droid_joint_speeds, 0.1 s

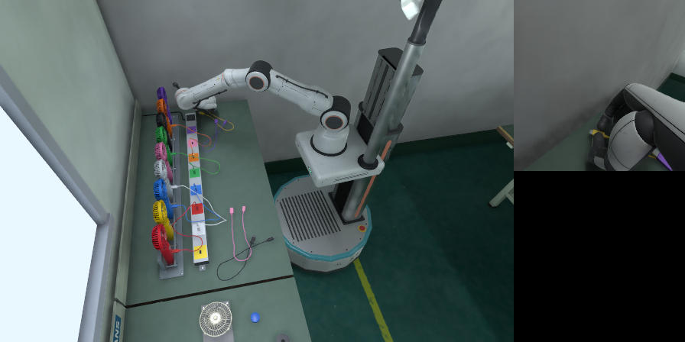R joints 30 63 59 156 -88 3, 589 -533 19, 13 -45 -89, -92 -39 6, 0, tips 25 52 155, 26 80 156, 9 62 99, -14 58 87, -30 56 79. Torso joints 479. Base. Camera 633 906 1137, -15 -62 -77, -97 25 -1

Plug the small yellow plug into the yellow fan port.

[0.00, 0.00, 0.00, 0.00, 0.00, 0.00, 1.00, 0.000, 0.000, 0.000, 0.000, 0.000, 0.000, 0.000, 0.000, 0.000, 0.000, 0.000, 0.000, 0.004, 0.010, 0.001, 0.000, 0.000, 0.000, 0.00]
